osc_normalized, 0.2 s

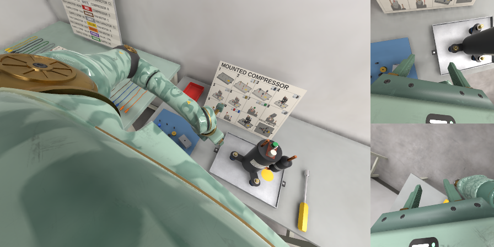R 327 -515 320, -19 -31 -93, -87 50 1, 55. L 359 154 182, 37 -11 -92, -15 -99 6, 84. Base. Head 44 59. Camera 75 47 748, 37 36 -86, 69 -72 0

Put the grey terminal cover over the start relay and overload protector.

[0.000, 0.000, 0.000, 0.000, 0.000, 0.000, 0.00, -0.090, 0.231, -0.147, 0.000, -0.078, 0.005, -0.53, 0.000, 0.000, 0.000, 0.000, 0.000]
